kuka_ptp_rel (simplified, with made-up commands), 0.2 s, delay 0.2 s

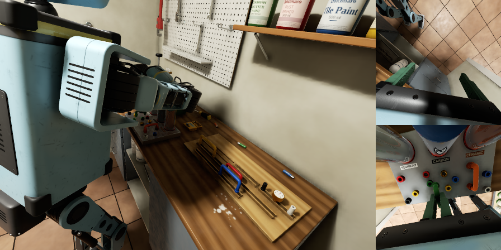R joints 82 15 -79 99 -108 99 110, 407 -11 105, 0 -1 -100, -49 -87 1, 10. L joints -12 69 41 134 86 -114 32, 253 448 197, 0 -1 -100, 0 100 -1, 110. Torso joints 502. Base. Camera -287 -562 538, 81 31 -50, 42 -90 12

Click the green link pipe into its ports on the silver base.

R: PTP_REL {A1 -0.56, A2 -0.22, A3 -0.32, A4 -0.50, A5 -0.73, A6 -0.87, A7 0.35}
R: GRIP(0.3)
L: PTP_REL {A1 -0.05, A2 -0.10, A3 0.05, A4 -0.13, A5 -0.09, A6 -0.02, A7 -0.21}
